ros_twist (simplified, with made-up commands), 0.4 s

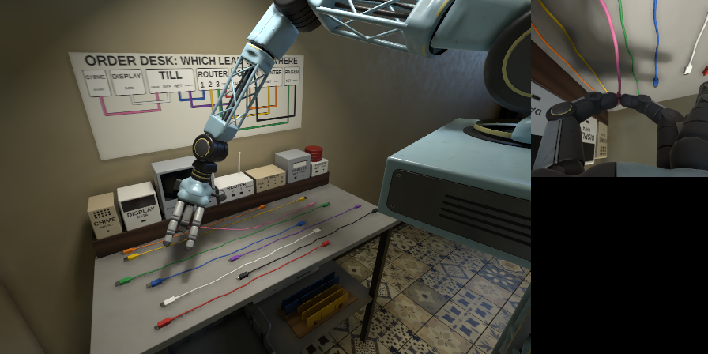R 747 285 904, 14 42 -90, -85 51 10, 2, tips 0 -15 158, 30 126 155, 0 11 160, -30 127 155. Base. Camera 67 530 1366, 68 -62 -40, -68 -73 -2

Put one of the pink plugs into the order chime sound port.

twist: {linear: {x: 0.010, y: 0.096, z: 0.033}, angular: {x: -0.17, y: 0.16, z: -0.61}}
gripper: {position: 0.000}
thumb: {thumb_x: 0.000, thumb_y: 0.000, thumb_z: 0.000}
index: {index_x: 0.000, index_y: 0.000, index_z: 0.000}
middle: {middle_x: 0.000, middle_y: 0.000, middle_z: 0.000}
ring: {ring_x: 0.000, ring_y: 0.000, ring_z: 0.000}
cmd_vel: {linear: {x: 0.000, y: 0.000}, angular: {z: 0.000}}
